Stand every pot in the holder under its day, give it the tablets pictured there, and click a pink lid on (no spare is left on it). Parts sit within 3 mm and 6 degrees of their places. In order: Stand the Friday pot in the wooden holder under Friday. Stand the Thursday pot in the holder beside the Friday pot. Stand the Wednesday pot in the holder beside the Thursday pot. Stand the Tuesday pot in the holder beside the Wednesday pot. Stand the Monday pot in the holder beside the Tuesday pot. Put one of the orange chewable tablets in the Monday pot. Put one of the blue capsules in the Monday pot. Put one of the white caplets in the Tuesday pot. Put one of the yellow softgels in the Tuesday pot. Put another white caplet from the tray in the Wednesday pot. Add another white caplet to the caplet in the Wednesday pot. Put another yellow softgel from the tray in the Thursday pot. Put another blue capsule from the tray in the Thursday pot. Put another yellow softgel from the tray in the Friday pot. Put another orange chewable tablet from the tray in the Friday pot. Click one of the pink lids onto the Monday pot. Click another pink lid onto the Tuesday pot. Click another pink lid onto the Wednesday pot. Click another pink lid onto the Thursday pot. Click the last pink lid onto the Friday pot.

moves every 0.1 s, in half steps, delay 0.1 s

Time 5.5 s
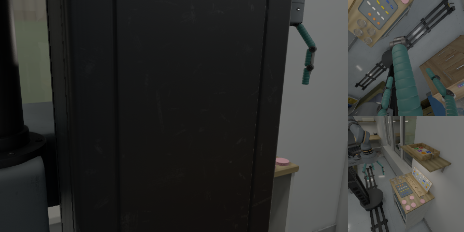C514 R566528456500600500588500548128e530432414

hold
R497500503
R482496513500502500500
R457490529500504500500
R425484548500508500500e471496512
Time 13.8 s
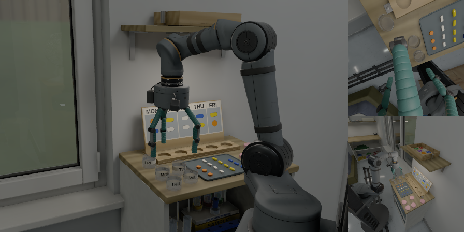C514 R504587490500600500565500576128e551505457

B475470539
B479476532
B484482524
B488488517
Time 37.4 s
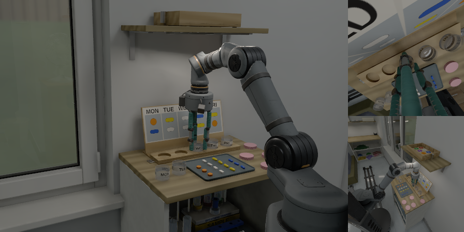C514 R528603550500600500572500569043e556521498

hold
hold
hold
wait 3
R500480500500496500500
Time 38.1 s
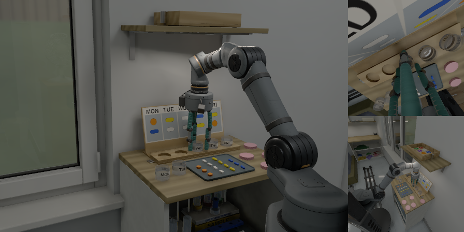C514 R528603550500600500572500569056e556521498

R499462498500492500500
R495456494500488500500
R487466485500486500500
R472482461500484500500
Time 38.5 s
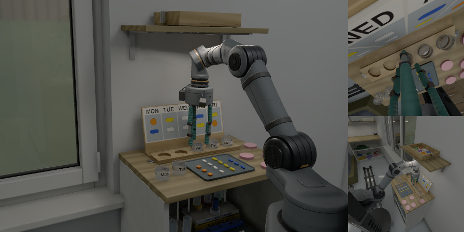C514 R527596549499600500568500573056e556520497

R452494435499484498500
R441498419499484498500
R438500413500484500500
R453502409500484500500
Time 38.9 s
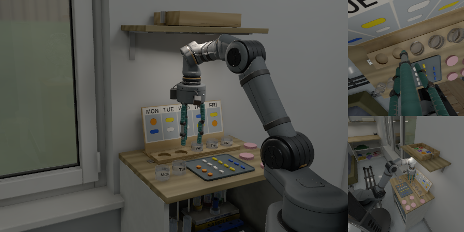C514 R518594537500600500559500581056e553516489

R470504404500484500500
R485506402498486501500
R494506405497490500500
R499506425
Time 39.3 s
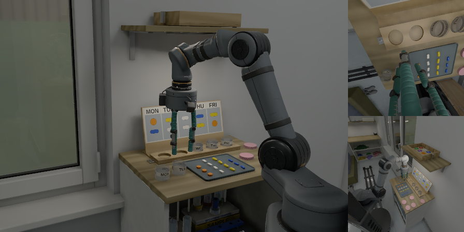C514 R510594516499600501549499587056e554510476

R498504449
R499502474
hold
hold
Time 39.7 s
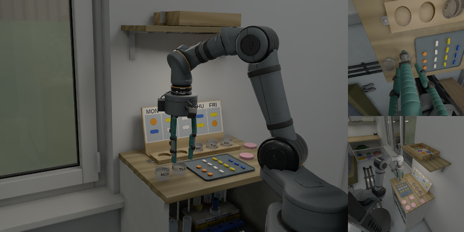C514 R510595504500600501547499588056e556507470

hold
R500518500e502506509
R500534500
R500540500
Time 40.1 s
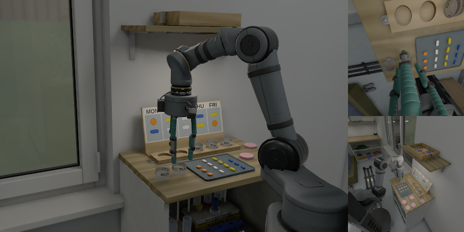C514 R510597504500600500547500588056e556507471

R500534500
R502520499
R502506499
hold
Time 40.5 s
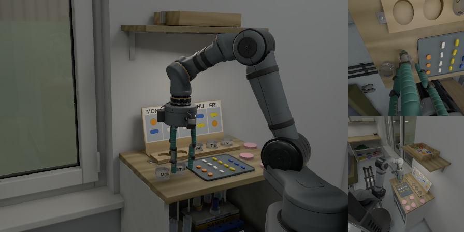C514 R510604504500600500547500588056e555509472

R500500500500500500486
hold
hold
hold
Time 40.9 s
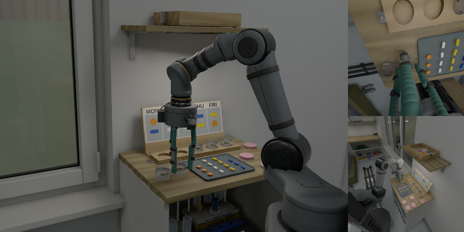C514 R510604504500600500547500588050e555508472

hold
hold
R500500500500500500497
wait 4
R499488511
R501474526
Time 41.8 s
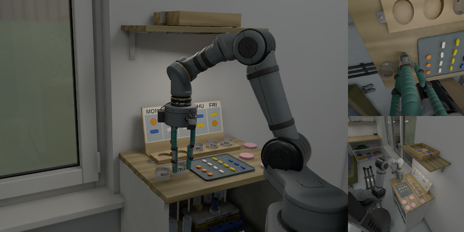C514 R510604504500600500547500588044e555508472

R503468553
R506472577
R507484594
R506494603
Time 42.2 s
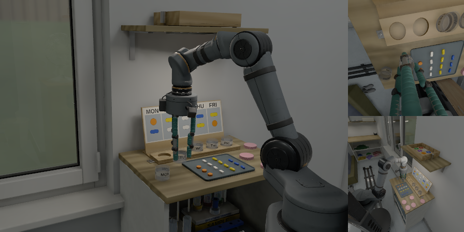C514 R511597517500600500547500588044e554510477

R507500600
R506502590
R503500568
R502500546
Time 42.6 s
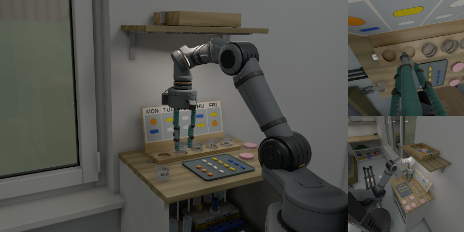C514 R513597537500600499547501588044e549518490

R501500523
hold
hold
hold
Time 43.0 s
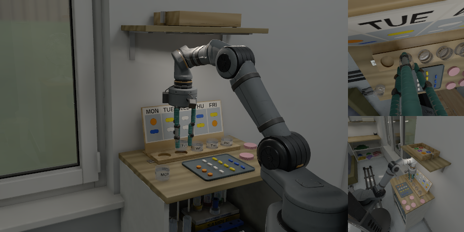C514 R513597542500600500547500588044e547521494

R500512500
R501524502
R501526502
R500522500
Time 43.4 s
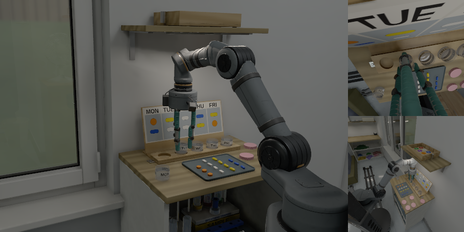C514 R513600542500600500547500588044e547521494

hold
hold
R498500501
hold
R500500500500500500512
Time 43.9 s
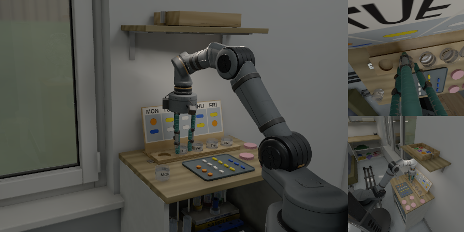C514 R513602542500600500547500588044e547521495

hold
hold
hold
hold
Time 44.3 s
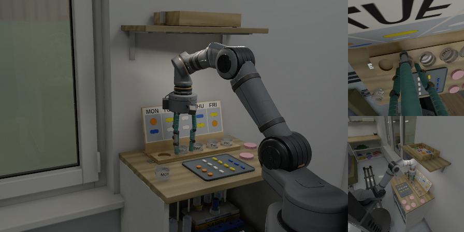C514 R513602542500600500547500588056e547521495

hold
R500482500
R499462498
R498458491
R494466481
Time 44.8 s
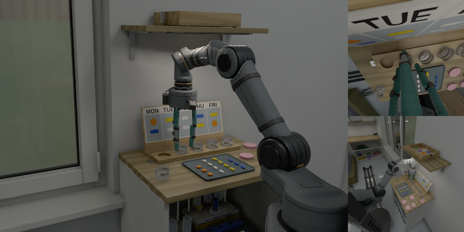C514 R513597541500600500547500588056e547520494

R486480456
R474492427
R467500407500500500500e508472445
R466502400
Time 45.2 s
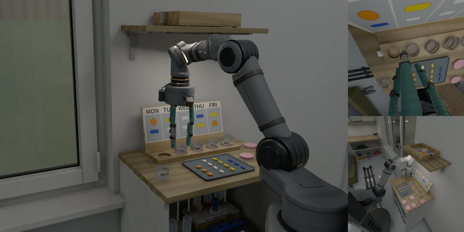C514 R509594530500600500547500588056e548516487

R469504397
R467506397
R466506400
R470504407
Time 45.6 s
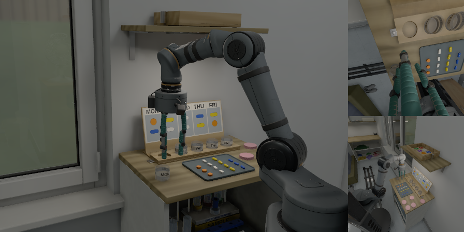C514 R501595507500600501547499588056e549510475

R477504430
R485502455
R493502477
hold
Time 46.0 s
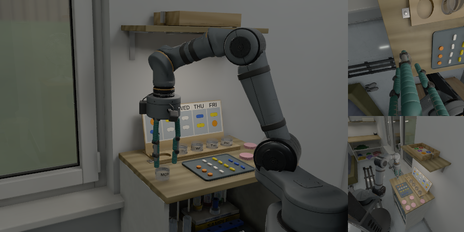C514 R497595494500600501547499588056e548508468

hold
hold
R500516500
R500534500
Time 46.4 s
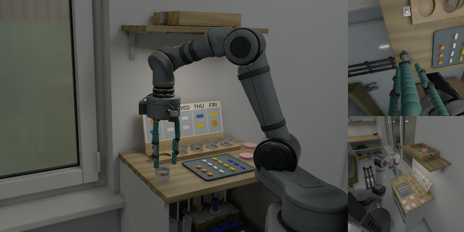C514 R497596493500600500547500588056e548508467

R500540500
R500536500
R500520500
hold
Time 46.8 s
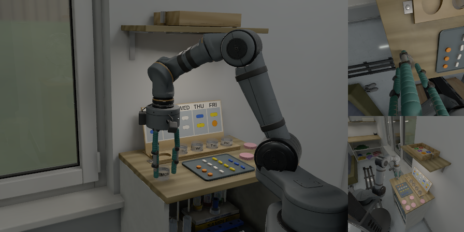C514 R497604493500600500547500588056e546509468

hold
R500500500500500500486
hold
hold
hold
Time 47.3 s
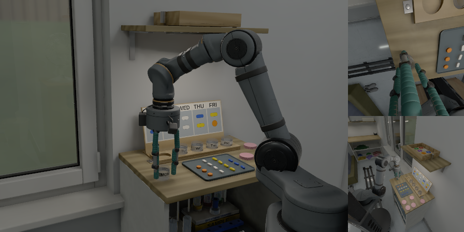C514 R497604493500600500547500588052e546509469

hold
hold
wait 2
R500486513
R501474528
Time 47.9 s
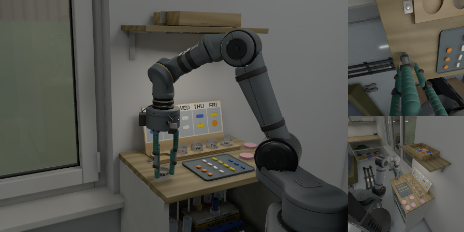C514 R497604493500600500547500588044e546509469

R501472557
R504476584
R502484601
R502492607
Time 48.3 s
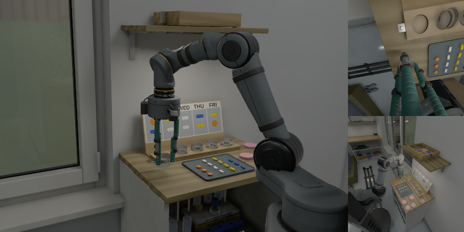C514 R497598508500600500547500588044e545511473

R502498604
R503500595
R500500574
R499500548
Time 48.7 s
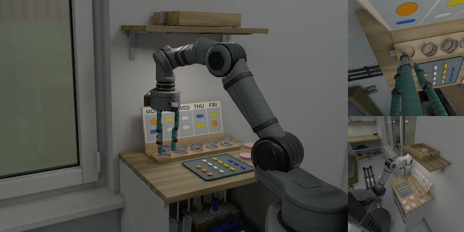C514 R498597529500600499547501588044e539518486

R500500524
hold
hold
hold
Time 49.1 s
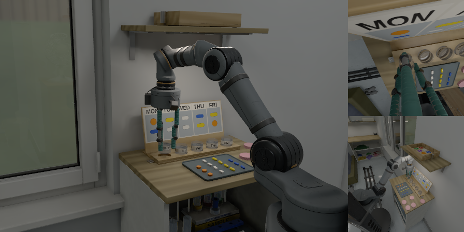C514 R498597534500600500547500588044e538522490

hold
R500512500
R499524498
R500526500
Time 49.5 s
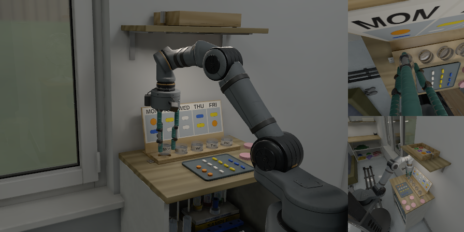C514 R498599533500600500547500588044e538521490

R500522500
hold
hold
R498500501500500500497
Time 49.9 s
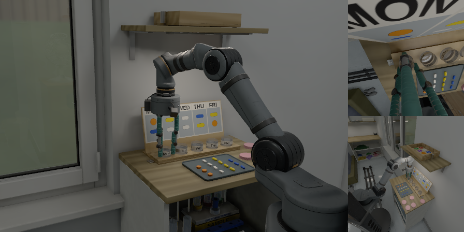C514 R498603533500600500547500588044e538522491

R500500500
hold
hold
hold
R498500501500500500512
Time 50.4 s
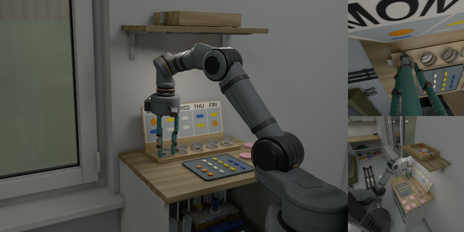C514 R498603533500600500547500588044e538522491

hold
R500500500
hold
hold
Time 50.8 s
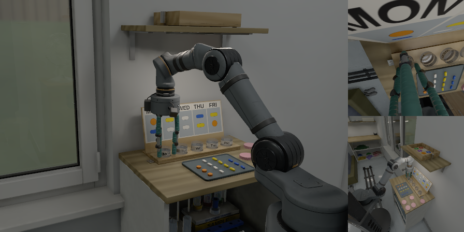C514 R498603534500600500547500588055e537522491

hold
R500482500500496500500
R500464500500494500500
R506458500500490500500
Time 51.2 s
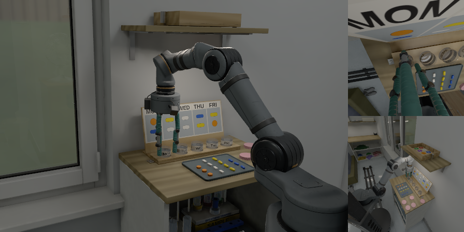C514 R498600534500600500546500589056e538522491

R517464501500488500500
R540478500500488500500e537486497
R564494495500486500469
R578510475500486500500
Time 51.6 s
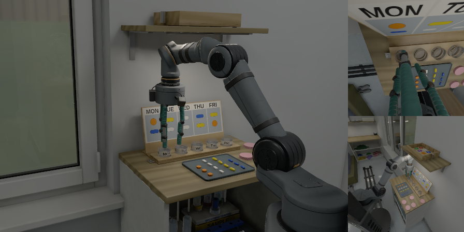C514 R504594533500600501538500593056e541519489

R578520449500488500500
R569522433499490498500
R560522432499492498500
R547520447
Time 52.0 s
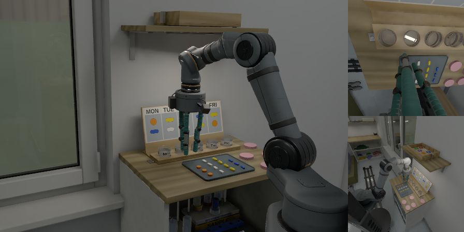C514 R520598522499600501529499596031e557511481

R530514464
R514508483
hold
R502500499
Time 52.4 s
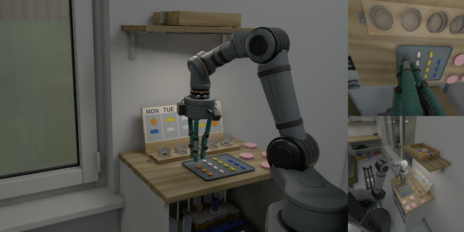C514 R525600516500600501528499596025e564507475

hold
hold
hold
R505512493
R508524485
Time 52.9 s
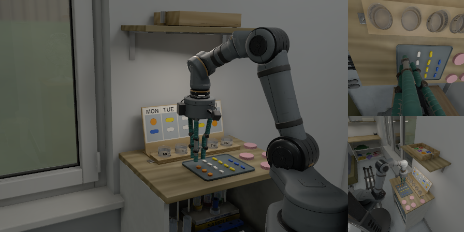C514 R525600516500600500528500596025e564508475

R507530486
R503528492
R500516497
R500504500
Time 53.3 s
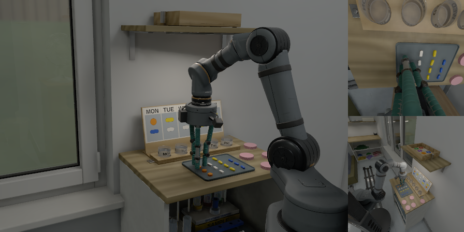C514 R527606513500600500528500596025e564508475

hold
R500500500498500501487
hold
R500500500500500500500
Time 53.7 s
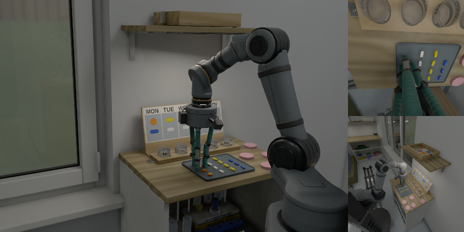C514 R527607513500600500528500596025e564508475

hold
hold
hold
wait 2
R490488506
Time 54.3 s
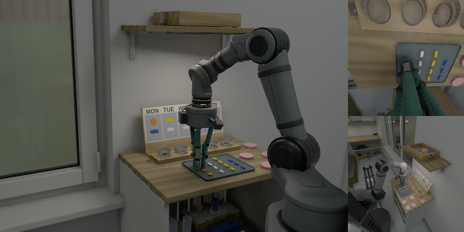C514 R527607513500600500528500596015e564508475

R478474514
R458464528
R442460540
R427464547
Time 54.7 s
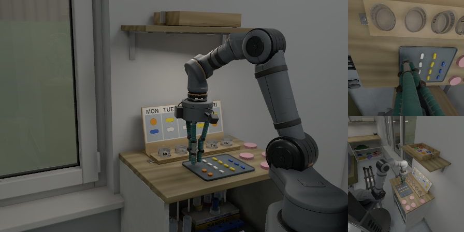C514 R522602516500600500528500596015e561509477

R421472552
R421486552
R428500549
R443504538
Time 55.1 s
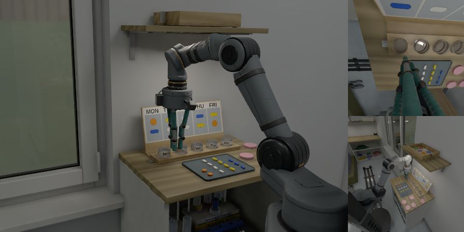C514 R506595527500600499528501596015e546515485

R464504526
R482502513
hold
hold
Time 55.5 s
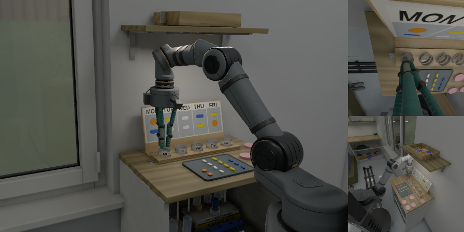C514 R497596533500600500528500596015e537522490

R500500500
hold
hold
R500500500500500500510
R500500500500500500509
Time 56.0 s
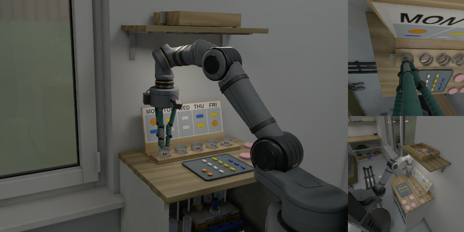C514 R497596533500600500528500596015e537522490

hold
hold
hold
hold
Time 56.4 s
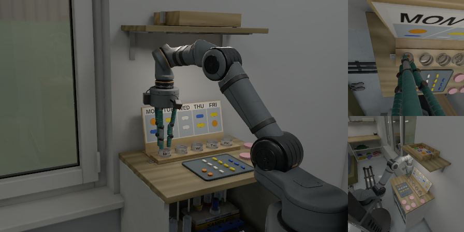C514 R497596533500600500528500596024e537522490

hold
R520500499
R544498499500500500497
R575494499500496500500
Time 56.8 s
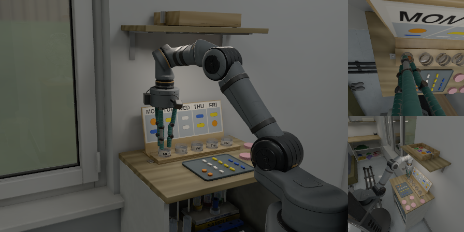C514 R498596533500600500528500596024e538521490

R595494497500490500497
R607498495500482500500
R611500494499478498500e586476484
R610506495499478498500
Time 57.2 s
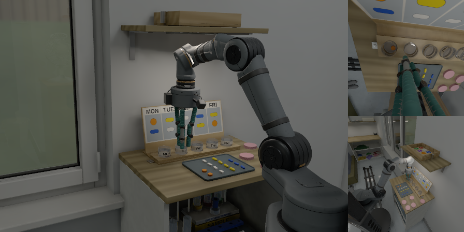C514 R517595532499600501521499598021e554513486

R608514497499478498500
R607518495499482498500
R597518496499486498500
R574514497
